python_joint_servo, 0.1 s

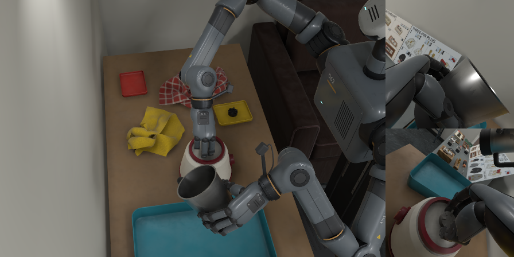R joints 111 65 -121 102 -29 34 118, 518 -43 158, 1 0 -100, 19 98 0, 28, tips 17 24 123, 26 69 124, 6 68 124, -13 40 66. L joints 25 39 -5 133 19 -94 101, 589 244 310, 61 -49 -62, -62 -78 1, 90, tips 16 24 117, 27 -83 125, 6 -82 126, -16 -83 122. Torso joints 591. Camera 769 745 1241, -16 -62 -77, -97 24 1
right.servo_j([1.937, 1.136, -2.106, 1.781, -0.510, 0.597, 2.067])
right.gripper.move(0.028)
right.move_thumb(0.017, 0.024, 0.123)
right.move_index(0.026, 0.069, 0.124)
right.move_middle(0.006, 0.068, 0.124)
right.move_ring(-0.013, 0.040, 0.066)
left.servo_j([0.442, 0.678, -0.086, 2.320, 0.327, -1.640, 1.758])
left.gripper.move(0.090)
left.move_thumb(0.016, 0.024, 0.117)
left.move_index(0.027, -0.083, 0.125)
left.move_middle(0.006, -0.082, 0.126)
left.move_ring(-0.016, -0.083, 0.122)
torso.move(0.591)

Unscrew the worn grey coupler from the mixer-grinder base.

right.servo_j([1.819, 1.061, -1.977, 1.622, -0.463, 0.873, 1.722])
right.gripper.move(0.011)
right.move_thumb(0.020, 0.057, 0.110)
right.move_index(0.025, 0.053, 0.119)
right.move_middle(0.006, 0.055, 0.118)
right.move_ring(-0.013, 0.040, 0.063)
left.servo_j([0.442, 0.677, -0.081, 2.320, 0.330, -1.640, 1.758])
left.gripper.move(0.076)
left.move_thumb(0.016, 0.001, 0.125)
left.move_index(0.025, -0.057, 0.120)
left.move_middle(0.006, -0.066, 0.122)
left.move_ring(-0.017, -0.077, 0.121)
